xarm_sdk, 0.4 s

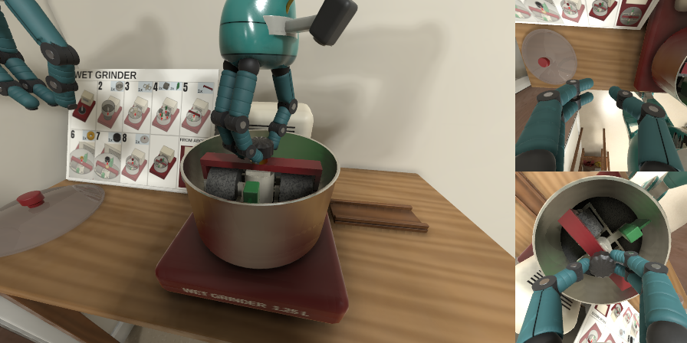R 406 -18 186, 0 0 -100, -68 73 0, 28, tips 0 -23 144, 12 20 146, -12 24 146. L 438 243 244, 1 0 -100, -21 -98 -1, 22, tips 0 20 146, 12 -19 147, -12 -19 146. Base. Head -2 32. Camera 197 -4 275, 85 -4 -53, -4 -100 0
right.set_servo_cartesian([406.4, -18.1, 185.6, 179.8, -0.1, -137.0])
right.set_gripper_position(189)
right.move_thumb(0.0, -23.2, 144.4)
right.move_index(11.5, 20.3, 145.6)
right.move_middle(-11.5, 23.5, 146.3)
left.set_servo_cartesian([437.6, 243.1, 243.9, -179.7, -0.5, -12.1])
left.set_gripper_position(147)
left.move_thumb(0.0, 20.0, 145.9)
left.move_index(11.5, -18.9, 146.6)
left.move_middle(-11.5, -18.8, 146.5)
base.move(0.0, 0.0, 0.0)
head.move(-2.4, 32.0)

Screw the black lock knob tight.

right.set_servo_cartesian([406.6, -16.8, 185.7, 179.8, -0.1, -147.1])
right.set_gripper_position(98)
right.move_thumb(0.0, -17.8, 143.8)
right.move_index(11.5, 20.1, 145.7)
right.move_middle(-11.5, 17.4, 145.4)
left.set_servo_cartesian([437.8, 243.3, 243.8, -179.7, -0.5, -12.1])
left.set_gripper_position(146)
left.move_thumb(0.0, 20.8, 145.5)
left.move_index(11.5, -18.7, 146.9)
left.move_middle(-11.5, -18.6, 146.8)
base.move(0.0, 0.1, 0.0)
